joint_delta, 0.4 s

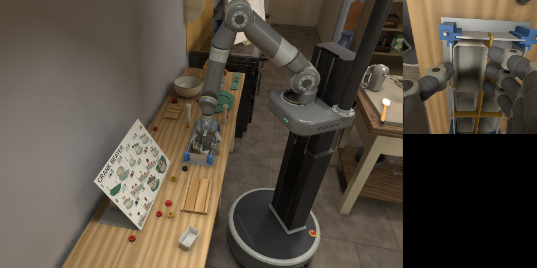R joints 19 44 -3 126 6 9 -2, 439 -156 88, 2 -2 -100, 87 -49 3, 44, tips 0 -35 175, 30 33 177, 0 32 178, -30 32 177. Torso joints 930. Base. Camera 847 911 1036, -27 -75 -61, -94 33 1

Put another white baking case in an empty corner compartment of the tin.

R502510502497503491502505t500497500i500503500m500503500r500503500
